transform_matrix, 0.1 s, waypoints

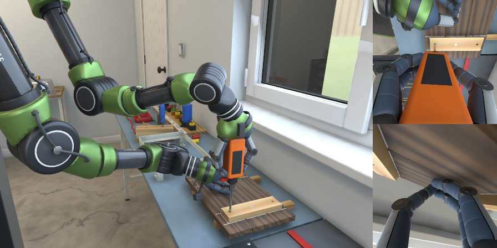R 603 32 57, 73 21 -65, -56 74 -38, 0, tips 0 -6 144, 12 3 144, -12 5 146. L 568 -78 188, 0 -1 -100, 100 8 0, 35, tips 0 26 144, 12 -26 146, -12 -26 146. Base. Camera 344 -666 511, 16 94 -31, 99 -17 0
right matrix: -0.403 -0.555 0.727 0.603 -0.640 0.739 0.209 0.032 -0.654 -0.381 -0.653 0.057; gripper: 0.000; thumb: 0.000 -0.006 0.144; index: 0.012 0.003 0.144; middle: -0.012 0.005 0.146
left matrix: -0.082 0.997 0.001 0.568 0.997 0.082 -0.010 -0.078 -0.010 0.001 -1.000 0.188; gripper: 0.035; thumb: 0.000 0.026 0.144; index: 0.012 -0.026 0.146; middle: -0.012 -0.026 0.146
base: 0.000 0.000 0.000

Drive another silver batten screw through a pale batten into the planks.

right matrix: -0.405 -0.556 0.726 0.603 -0.641 0.739 0.208 0.032 -0.652 -0.380 -0.656 0.055; thumb: 0.000 -0.005 0.144; index: 0.012 0.005 0.146; middle: -0.012 0.004 0.146
left matrix: -0.076 0.997 0.001 0.568 0.997 0.076 -0.004 -0.077 -0.004 0.001 -1.000 0.181; gripper: 0.021; thumb: 0.000 -0.007 0.129; index: 0.012 0.003 0.136; middle: -0.012 0.002 0.136
